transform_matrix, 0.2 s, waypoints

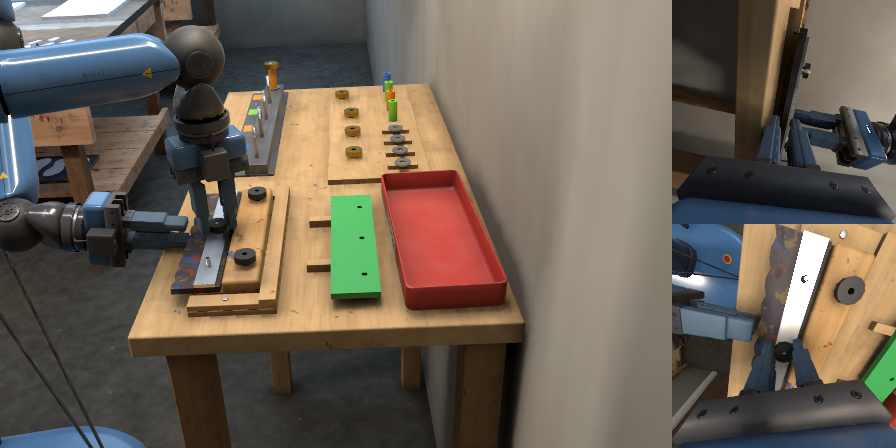R 479 139 47, 0 0 -100, 70 71 0, 27. L 419 134 23, 93 35 -10, 10 3 99, 15. Base. Camera 928 -584 492, -31 82 -48, 94 33 -4
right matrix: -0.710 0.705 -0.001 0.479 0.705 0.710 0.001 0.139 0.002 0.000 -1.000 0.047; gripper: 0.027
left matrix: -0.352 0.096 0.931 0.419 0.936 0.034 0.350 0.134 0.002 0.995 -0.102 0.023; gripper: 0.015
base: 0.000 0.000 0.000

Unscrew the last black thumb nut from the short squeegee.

right matrix: -0.961 0.278 -0.002 0.479 0.278 0.961 0.001 0.139 0.002 0.000 -1.000 0.047; gripper: 0.000
